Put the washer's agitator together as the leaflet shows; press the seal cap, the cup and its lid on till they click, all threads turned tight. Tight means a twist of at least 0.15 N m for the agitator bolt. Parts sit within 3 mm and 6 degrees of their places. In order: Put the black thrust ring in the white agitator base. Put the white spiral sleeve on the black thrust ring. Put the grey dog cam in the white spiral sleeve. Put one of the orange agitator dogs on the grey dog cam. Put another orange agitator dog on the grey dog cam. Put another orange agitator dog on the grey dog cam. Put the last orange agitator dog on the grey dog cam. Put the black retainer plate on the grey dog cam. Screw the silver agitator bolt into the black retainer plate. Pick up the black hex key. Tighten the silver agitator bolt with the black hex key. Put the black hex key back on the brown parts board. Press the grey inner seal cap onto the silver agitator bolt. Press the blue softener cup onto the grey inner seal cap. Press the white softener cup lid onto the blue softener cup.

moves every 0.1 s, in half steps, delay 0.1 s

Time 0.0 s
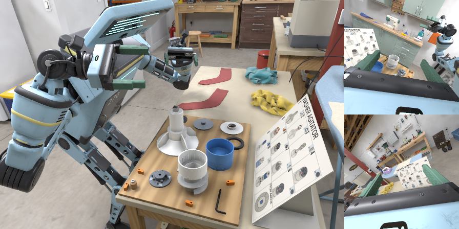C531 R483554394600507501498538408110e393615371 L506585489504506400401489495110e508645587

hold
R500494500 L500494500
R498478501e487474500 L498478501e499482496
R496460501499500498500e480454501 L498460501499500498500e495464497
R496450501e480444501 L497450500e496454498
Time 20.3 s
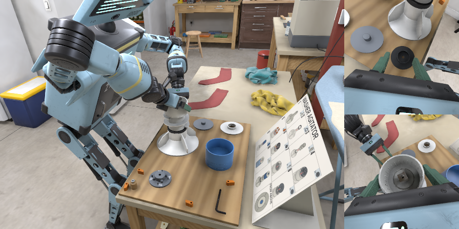C531 R502625471543565562582500443110e440538393 L501660514500571430400500499062e497603629

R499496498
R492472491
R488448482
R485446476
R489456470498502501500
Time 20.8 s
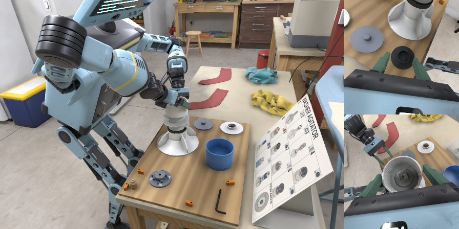C531 R500617469543565562582500443110e431535390 L501660514500571430400500499062e497603629

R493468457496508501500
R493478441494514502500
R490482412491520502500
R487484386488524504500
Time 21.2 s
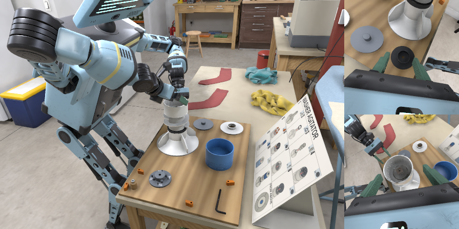C531 R498611457547568557577499437110e417530388 L501660515500571430400499499062e497604629

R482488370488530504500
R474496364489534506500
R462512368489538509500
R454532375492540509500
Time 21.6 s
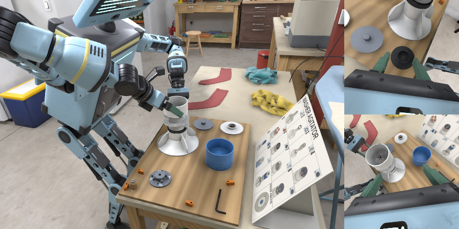C531 R493609428556573539561496421110e398527389 L501660514500571430400499499062e497603629

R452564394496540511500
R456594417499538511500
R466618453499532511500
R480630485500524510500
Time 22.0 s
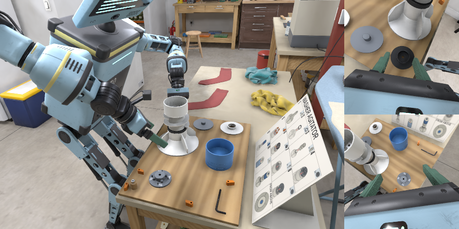C531 R483625408559578521536499407110e400527388 L501660514501571430400500499062e497603629

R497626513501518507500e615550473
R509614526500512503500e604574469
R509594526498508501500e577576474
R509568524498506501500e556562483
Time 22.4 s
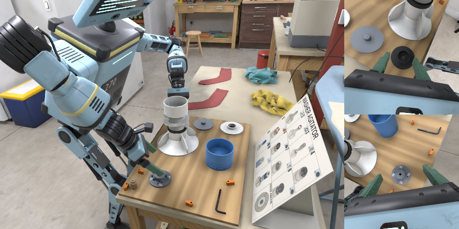C531 R483652411557581515524501403110e422541382 L501660514500571430400499499062e497604629

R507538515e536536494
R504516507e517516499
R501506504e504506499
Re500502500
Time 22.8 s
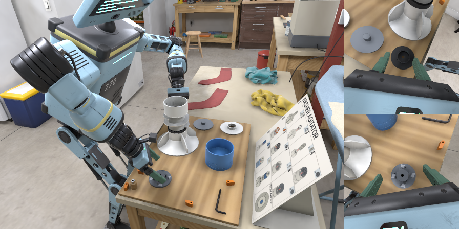C531 R484659413557581513522500403110e427546382 L501660514500571430400499499062e497604629

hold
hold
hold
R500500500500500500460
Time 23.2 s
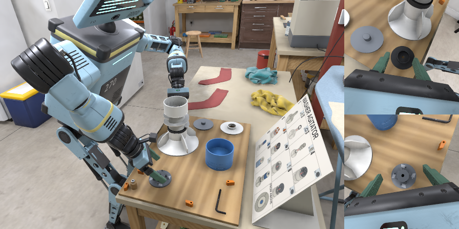C531 R484659414557581513522500403110e427546382 L501660514500571430400500499062e497604629

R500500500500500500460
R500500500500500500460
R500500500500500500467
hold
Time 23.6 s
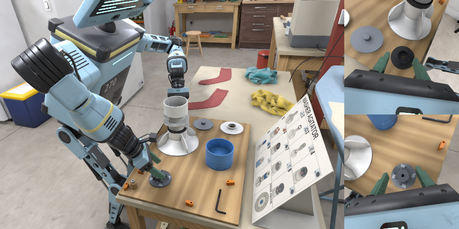C531 R484659414557581513522500403059e427546382 L501660514500571430400500499062e497604629

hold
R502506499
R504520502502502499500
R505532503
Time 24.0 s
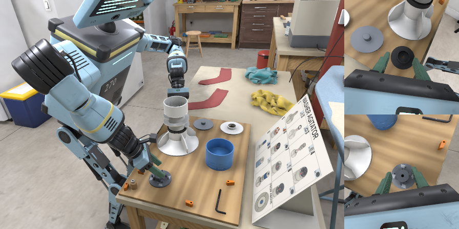C531 R484661414557581513522500402054e428548381 L501660515500571430400500499062e497604629

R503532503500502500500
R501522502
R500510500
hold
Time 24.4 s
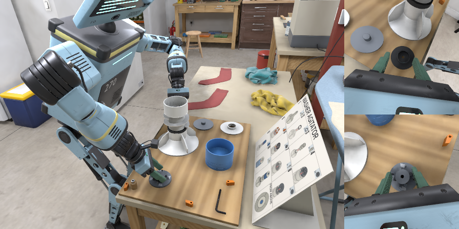C531 R485666414558581513521500402054e430553380 L501660514500571430400500499062e497604629

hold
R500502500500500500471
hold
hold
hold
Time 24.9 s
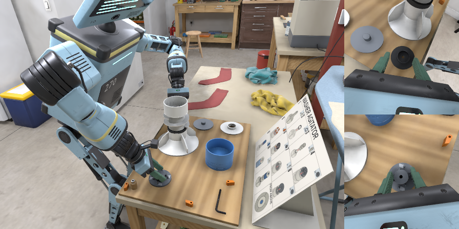C531 R485666414558581512521500402038e430553380 L501660514500571430400500499062e497604629

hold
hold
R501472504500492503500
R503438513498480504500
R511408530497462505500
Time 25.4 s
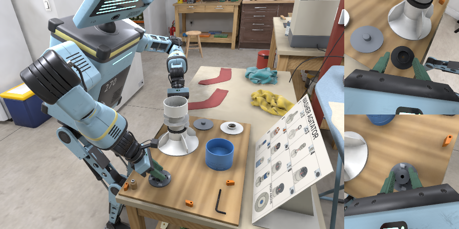C531 R485662415556581515526500403037e428546382 L501660514500571430400499499062e497604629

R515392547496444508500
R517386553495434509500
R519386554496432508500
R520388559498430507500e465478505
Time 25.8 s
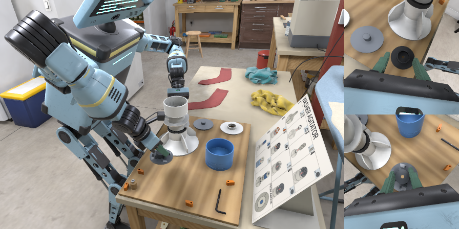C531 R488638425541585533563499422037e421529391 L501660514500571430400500499062e497604629

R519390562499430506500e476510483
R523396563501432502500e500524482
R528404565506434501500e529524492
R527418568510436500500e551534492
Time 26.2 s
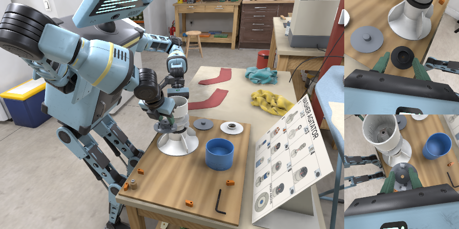C531 R493615439517586548593501464037e421531389 L501660514500571430400499499062e497604629

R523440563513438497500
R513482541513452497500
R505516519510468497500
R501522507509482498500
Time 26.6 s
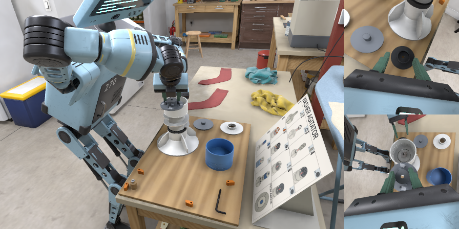C531 R497607450495582558600501507037e432538388 L501660514500571430400499499062e497603629

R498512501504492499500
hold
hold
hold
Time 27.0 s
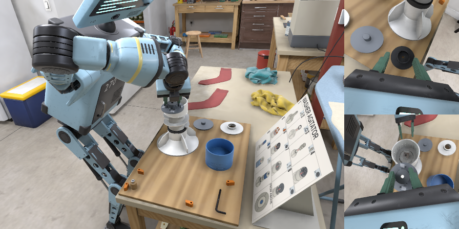C531 R496608451494581559599500510037e433540388 L501660514500571430400500499062e497603629

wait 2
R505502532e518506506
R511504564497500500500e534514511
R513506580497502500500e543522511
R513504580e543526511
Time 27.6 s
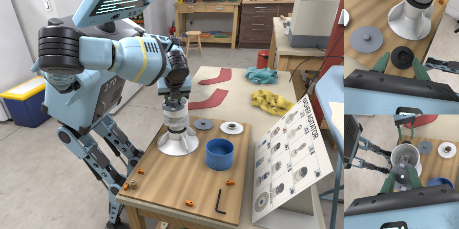C531 R498609460494581558599500510037e440542390 L501660514500571430400499499062e497604629

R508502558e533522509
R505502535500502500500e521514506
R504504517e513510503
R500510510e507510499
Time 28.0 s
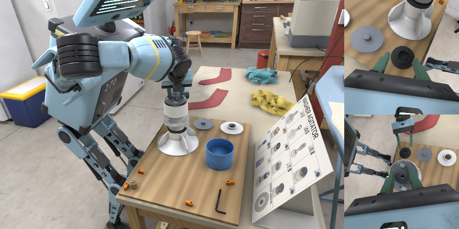C531 R500610471495581558600500509037e445546392 L501660514500571430400500499062e497603629

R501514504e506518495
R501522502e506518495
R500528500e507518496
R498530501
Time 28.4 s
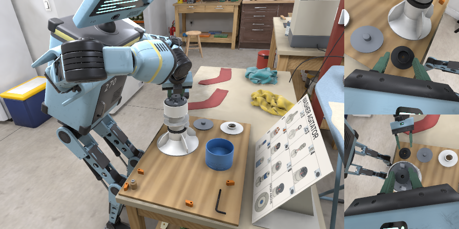C531 R500613472495581558600500509037e447550391 L501660514500571430400499499062e497603629

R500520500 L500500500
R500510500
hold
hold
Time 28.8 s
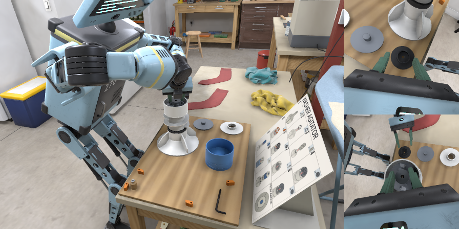C531 R500617472495581558600500509037e448551391 L501660514500571430400499499062e497603629

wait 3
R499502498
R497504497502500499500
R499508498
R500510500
